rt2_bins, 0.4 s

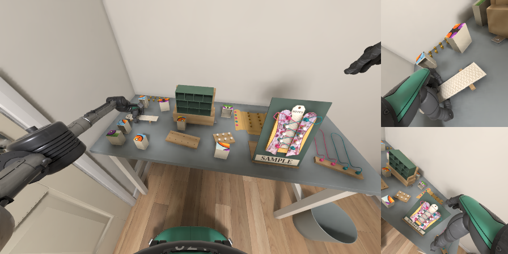R 375 -392 415, 0 0 -100, 100 0 0, 96, tips 15 -12 123, 21 106 124, 4 106 125, -13 107 122, -28 104 102. L 707 309 5, 0 0 -100, -99 12 0, 28, tips 16 -17 107, 16 -77 108, 6 -43 74, -10 -40 66, -21 -39 60. Base. Head 0 41. Camera 121 0 539, 69 0 -72, 0 -100 0

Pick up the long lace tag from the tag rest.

0 128 128 128 128 128 128 0 128 128 128 128 128 128 128 128 128 128 128 128 128 128 128 128 128 128 128 128 128 203 129 124 127 129 133 128 128 128 128 128 128 128 128 128 128 128 128 128 128 128
